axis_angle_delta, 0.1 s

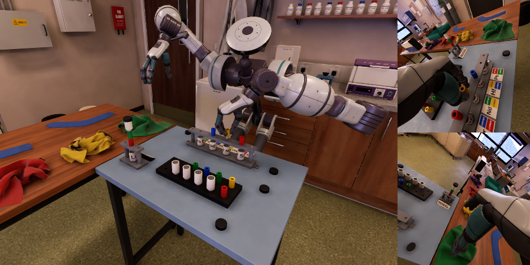R 658 -218 1151, 0 0 -100, 100 0 0, 119, tips 21 -14 152, 30 130 154, 6 130 155. L 651 166 979, -4 -5 -100, -71 71 0, 9, tips 21 -40 153, 34 -70 155, 9 -71 154. Camera 1387 544 1374, -73 -52 -45, -59 81 1

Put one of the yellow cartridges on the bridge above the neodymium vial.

right position: 0.0 0.0 0.0
left position: 0.0 0.0 -0.9; gripper: 0.0; thumb: 0.2 -1.1 -0.3; index: -0.2 0.7 -0.3; middle: 0.0 0.4 -0.2
